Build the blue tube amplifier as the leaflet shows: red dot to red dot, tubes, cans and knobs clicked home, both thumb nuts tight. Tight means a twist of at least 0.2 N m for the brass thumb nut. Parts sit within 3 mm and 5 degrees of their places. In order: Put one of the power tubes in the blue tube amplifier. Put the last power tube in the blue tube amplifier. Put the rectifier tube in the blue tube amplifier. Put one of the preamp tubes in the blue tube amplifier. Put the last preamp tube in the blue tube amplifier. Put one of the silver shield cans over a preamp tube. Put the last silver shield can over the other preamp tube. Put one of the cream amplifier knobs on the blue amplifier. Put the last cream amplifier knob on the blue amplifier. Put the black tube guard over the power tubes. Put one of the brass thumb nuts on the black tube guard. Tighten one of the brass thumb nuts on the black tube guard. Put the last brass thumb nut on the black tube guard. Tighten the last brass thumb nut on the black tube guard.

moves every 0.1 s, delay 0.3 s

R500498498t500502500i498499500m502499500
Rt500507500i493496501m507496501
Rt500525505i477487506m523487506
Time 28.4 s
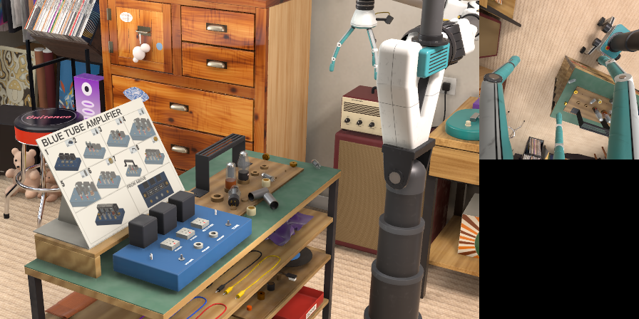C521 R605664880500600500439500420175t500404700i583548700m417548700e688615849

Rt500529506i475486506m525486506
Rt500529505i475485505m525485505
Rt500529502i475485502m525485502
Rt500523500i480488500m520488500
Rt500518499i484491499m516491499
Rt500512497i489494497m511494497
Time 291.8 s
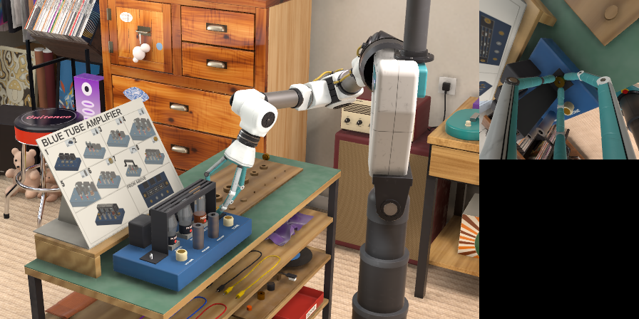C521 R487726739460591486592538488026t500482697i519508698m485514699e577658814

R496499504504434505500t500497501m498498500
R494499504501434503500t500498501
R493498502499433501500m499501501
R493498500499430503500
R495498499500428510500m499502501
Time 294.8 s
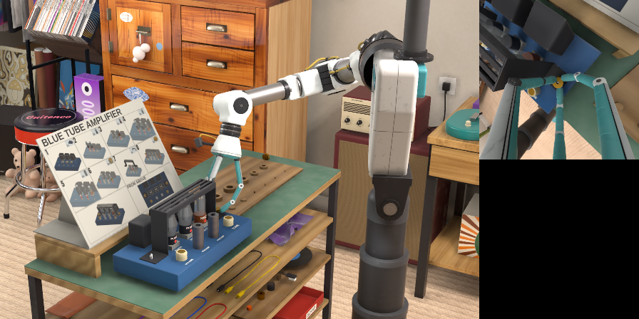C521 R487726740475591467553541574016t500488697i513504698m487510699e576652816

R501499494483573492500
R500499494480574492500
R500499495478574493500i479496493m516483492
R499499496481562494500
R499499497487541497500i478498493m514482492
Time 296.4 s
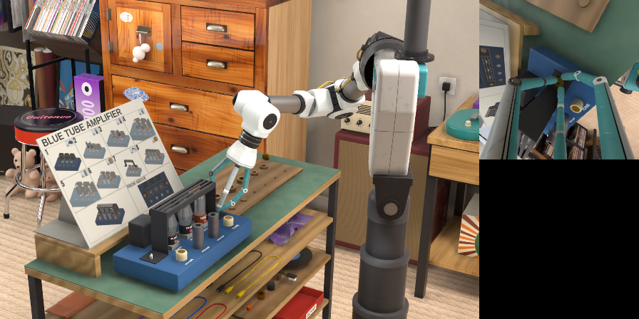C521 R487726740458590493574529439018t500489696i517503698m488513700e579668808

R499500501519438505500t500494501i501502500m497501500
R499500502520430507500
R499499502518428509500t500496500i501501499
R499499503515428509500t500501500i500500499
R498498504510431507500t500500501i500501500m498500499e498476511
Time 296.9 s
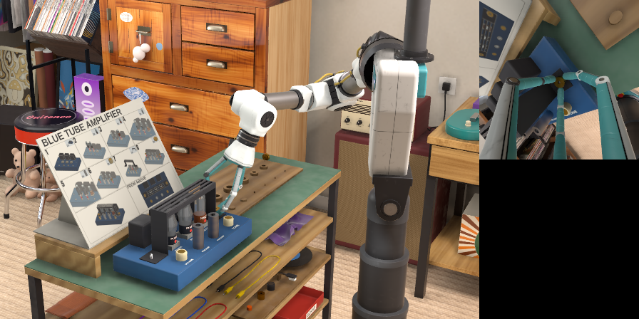C521 R487726739461591485592539496026t500483697i519506698m484514700e578661813

R496499504505434505500m498501500e491485505
R494499504501435502500m498502500
R493499503499433501500m499502501
R493498501499430503500t500501499m499504500
R495498499500428509500
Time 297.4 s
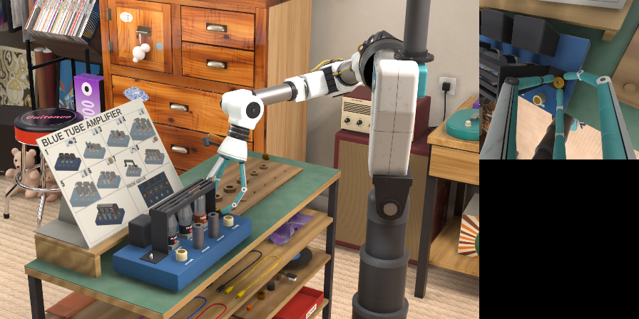C521 R487726740477591466552541575027t500482698i519507698m482512699e575654816

R497498498500427516500m499503500
R499498498499426521500m500499500
R499498498498433521500
R499499498498453515500t500499500
R500499498499474508500t500497502i501502501m500499501
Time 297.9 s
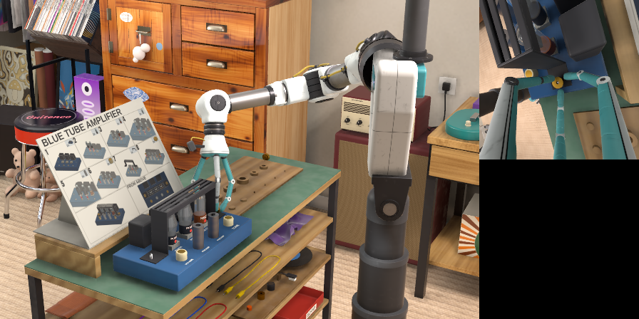C521 R486726740504591458463541584028t500483697i519507698m481515699e563657810

Ri501503501m499499501
Rt500498501
Ri503501501
hold
R500499498500500500500t500502501i499500501m502497500
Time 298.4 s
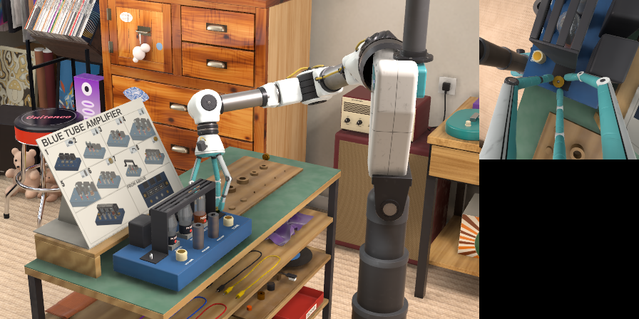C521 R486726740510591459428535560029t500480699i517510698m481513699e559658808

R500499498500501500500i498499501m504496500
R500499498500502499500t500503501i497498501
R501499499500503499500t500504500i496498500m499500500
R501499499501510497500t500505498i494497497m507496497
R502499499502529491500t500510496i488493495m514492495
R503499499503549485500t500508497i491494496
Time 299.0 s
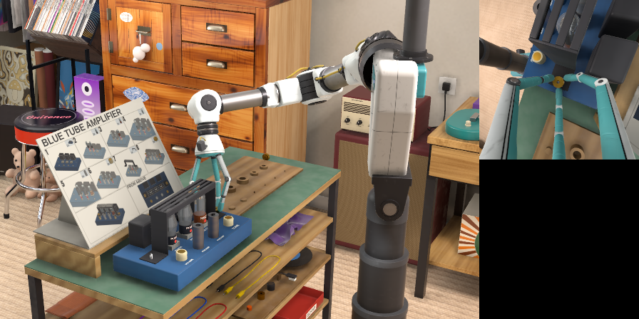C521 R486726740510590459429536561024t500482700i515508700m482510700e559658808

R504499499502564481500t500508497i489494496m515491495
R505499498501570481500t500506498
R506499498499572487500i488496496m512491495
R507499497499572493500t500507498i486495495m514490494
R508499495499569498500t500506499i487496496m513490495e538489515
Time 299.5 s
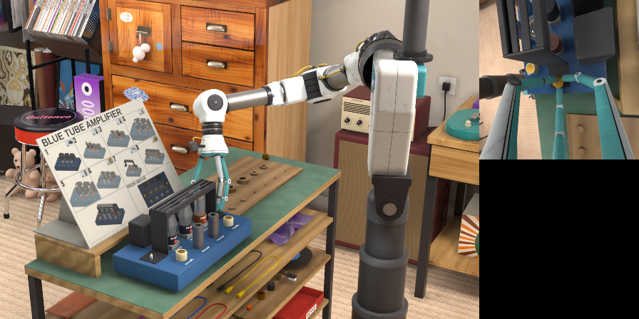C521 R486726740500591458485542590017t500487697i513505698m485510699e565657811

R507499494499566500500t500508498i485496495m515489494e530495509
R506499493497566498500t500510497i483495494m516487493
R504499493492569495500i482494493m517486492
R502499493487572492500
R501499494483573491500i481494493
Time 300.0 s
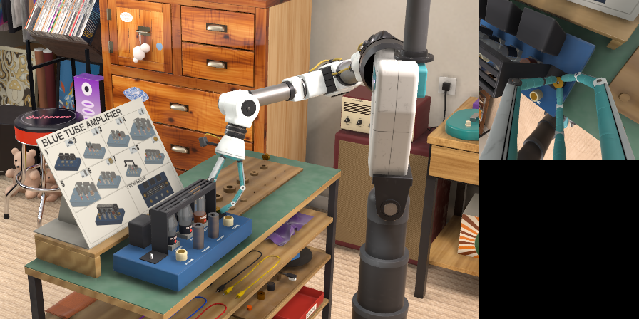C521 R487726740472591469559541569016t500488697i513505698m486510699e576653816

R500499494480573492500
R500499495478574493500i481496494m516485493
R500499496481562495500
R499499497487541497500
Ri479498494m514484493
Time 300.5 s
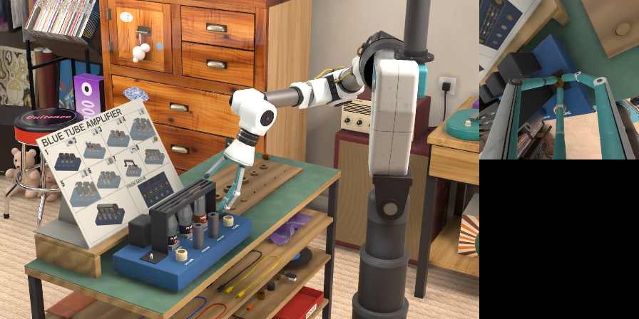C521 R487726740460591487591538482016t500489697i514504697m487511699e578660813

hold
hold
Ri479499494m515484492
hold
Rt500504498i489500497m508492496
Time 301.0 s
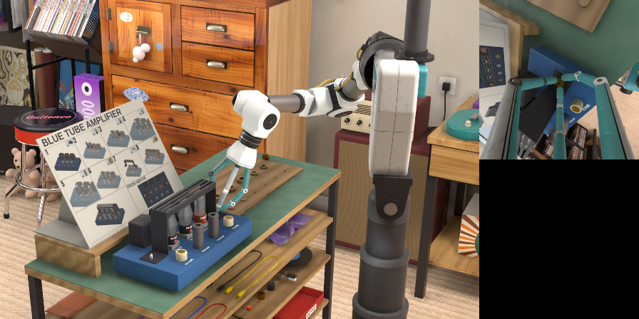C521 R487726740458590493573529439016t500489697i514504697m487510699e578667809

R499500498500498500500t500499500i500499500m501500500
Ri501500500m499501500
R499501499501497500500t500498500i501501500m498501500
R499501500505485500500t500497500i501501500m498501500
R499501500511464502500t500496501i501502500m497501500
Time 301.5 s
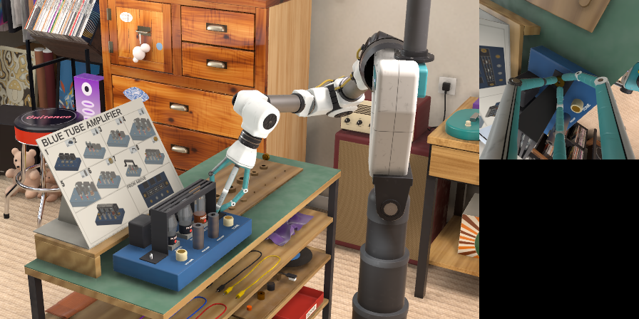C521 R487726739458590492574529439018t500489697i517504698m486511699e578667809

R499500501517445504500t500494501i502502500m497501500
R500500502520434506500t500495501
R500500502519429508500m499501500
R499499502517428509500i500501501m499500500
R498498503513429508500t500497501i500502501m499500500e499474512
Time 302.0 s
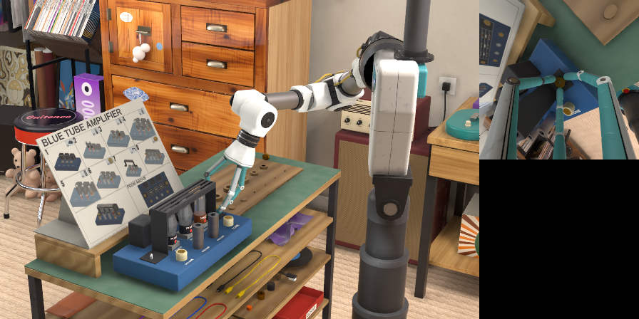C521 R487726739460591487590537476026t500483697i519507698m482512699e578663811

R497498504507432506500i500503501m498500500
R495499504503434503500
R494499503500434502500
R493499502499432501500
R494498500500429506500
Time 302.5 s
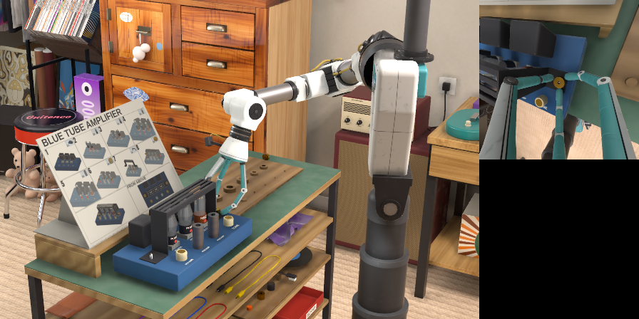C521 R487726740474591468559541570030t500479698i519510699m481511699e576653816

R496498499500427512500m499503501
R497498497499426519500m500501500
R499498498498427522500t500499501
R499498498497443518500i501501501m500499500
R500499498498464511500
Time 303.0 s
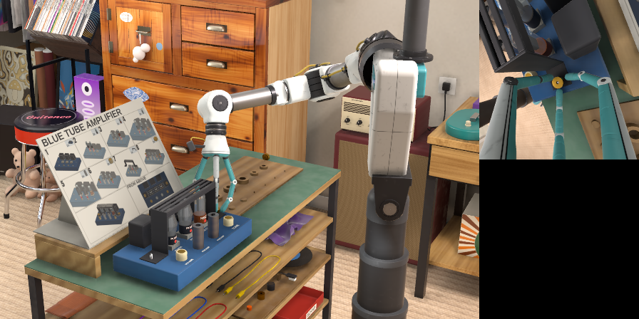C521 R486726740501591458483542589032t500479698i519510699m480513700e566656811

R500499499
hold
hold
hold
R500499498500501500500t500501500i501499500m500500501
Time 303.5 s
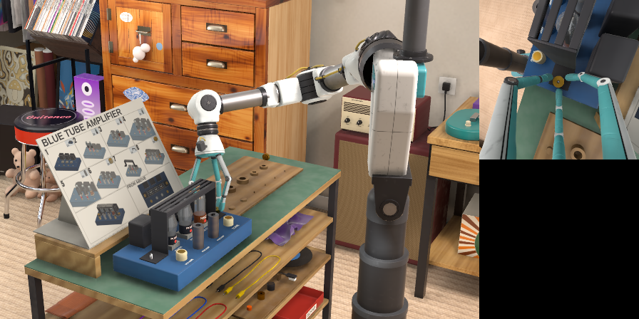C521 R486726740510590459428536560031t500478699i518512699m481511699e559657808

R500499498501502500500t500505500i497497500m504498500
R501499498501503499500i497497500
R501499498501507498500t500505500i497497500m505498500
R502499499501525492500t500501500i499500500m502500500
R502499499502545486500t500505498i494497498m508496497
R503499499502561481500t500511496i486492495m515491494
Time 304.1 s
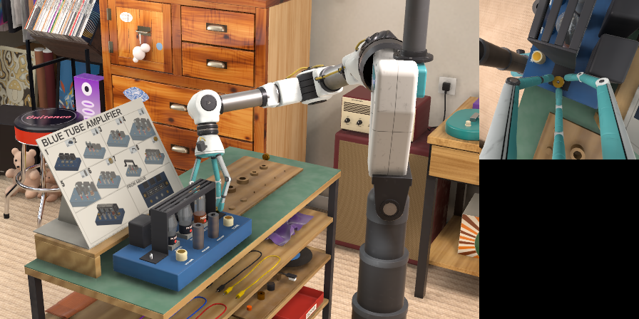C521 R486726740510591459429535561025t500481699i516509699m482510700e559657808

R504499499501569481500t500516494i481489492m520486491
R506499498500572486500t500509497i488494495m513490495
R508499497499572492500t500507498i488494495m514489495
R508499495499570497500t500508497i487493495m515488494
R508499494499567499500t500510497i486492494m516488493e531493511
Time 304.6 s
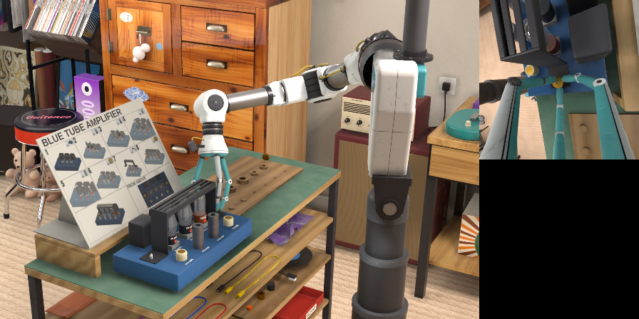C521 R486726740502591458481542589016t500487697i512506698m486511699e564657811

R506499492498566499500t500511496i484492493m517487492
R504499492494568496500
R502498493489571493500m516486493
R501498493483573492500
R500498494480573492500
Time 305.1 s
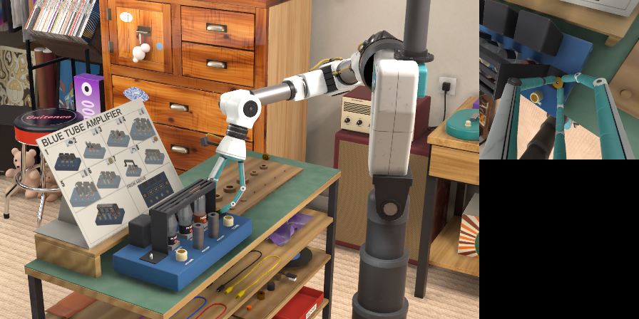C521 R487726740471591470563541566016t500487697i512505698m487511698e577653816

R500498495478574493500i482493494m514484493
R499499496480565494500
R499499497486545496500i481495494m512482493
hold
R498499498497510499500
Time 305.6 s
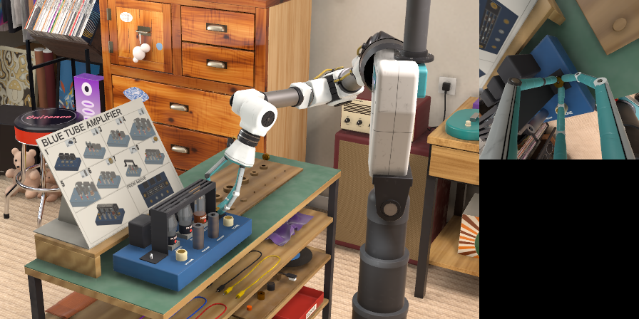C521 R488726740459591489587535466016t500488697i513505697m489512698e578664811

hold
Rm511481493
hold
Rt500507498i489497497m507490496
R498500499500498500500t500501500i498499500m501498500
